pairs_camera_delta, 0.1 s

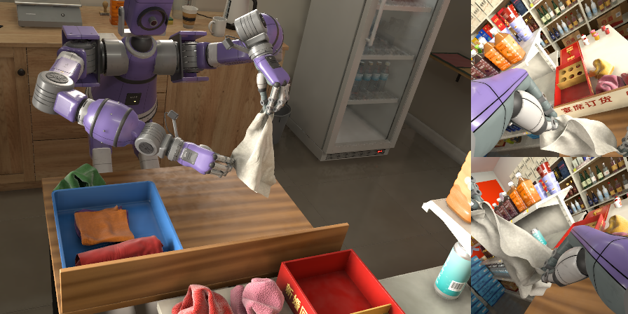R -19 14 1343, 74 19 64, 55 37 -75, 0, tips 15 42 125, 22 51 126, 3 49 125, -13 47 122. L 88 -126 1280, -6 90 43, -67 -35 65, 0, tips 13 -36 125, 18 -50 125, 4 -48 125, -12 -47 122. Base. Camera 927, 16 -84 -52

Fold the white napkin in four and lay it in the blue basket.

R: position x=-13 y=-11 z=-4 rotation rx=+5.2 ry=-3.8 rz=+1.9 thumb thumb_x=+2 thumb_y=+20 thumb_z=-8 index index_x=-2 index_y=-13 index_z=-5 middle middle_x=+1 middle_y=-5 middle_z=-2 ring ring_x=+0 ring_y=+0 ring_z=+0 | L: position x=+1 y=-3 z=+9 rotation rx=-1.6 ry=+2.7 rz=+3.8 thumb thumb_x=+4 thumb_y=-21 thumb_z=-8 index index_x=+1 index_y=+13 index_z=-5 middle middle_x=+1 middle_y=+6 middle_z=-3 | base forward=+0 left=+0 turn_left=+0.0
